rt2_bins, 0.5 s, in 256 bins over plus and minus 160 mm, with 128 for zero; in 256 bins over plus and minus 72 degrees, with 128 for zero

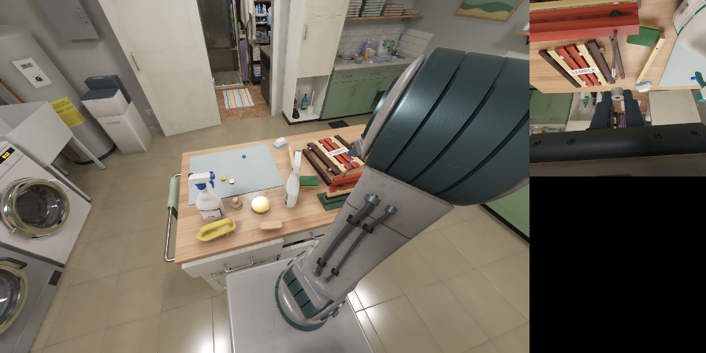R 402 -306 306, 60 -6 -80, 1 100 -7, 16. Base. Head -14 48. Camera 0 130 726, 65 -16 -74, -24 -97 0

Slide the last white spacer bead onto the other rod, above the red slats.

0 124 125 119 128 128 129 237 128 128 128 128 128
